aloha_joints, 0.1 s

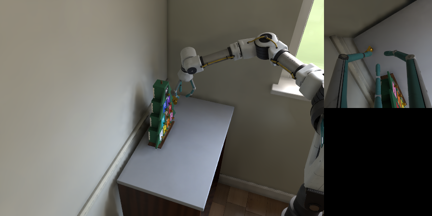R joints 101 50 -120 76 88 -66 -97, 696 -491 887, 15 -17 -97, -55 80 -22, 44, tips 0 -28 200, 25 14 200, -25 14 200. Torso joints 360. Base. Camera 294 797 1912, 29 -71 -64, -93 -37 -1
[1.767, 0.877, -2.089, 1.334, 1.534, -1.151, -1.689, 0.25, 0.000, -0.028, 0.200, 0.025, 0.014, 0.200, -0.025, 0.014, 0.200, 0.360, 0.000, 0.000, 0.000]

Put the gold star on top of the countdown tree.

[1.681, 0.720, -2.049, 0.989, 1.620, -1.161, -1.881, 0.25, 0.000, -0.028, 0.200, 0.025, 0.014, 0.200, -0.025, 0.015, 0.200, 0.360, 0.000, 0.000, 0.000]
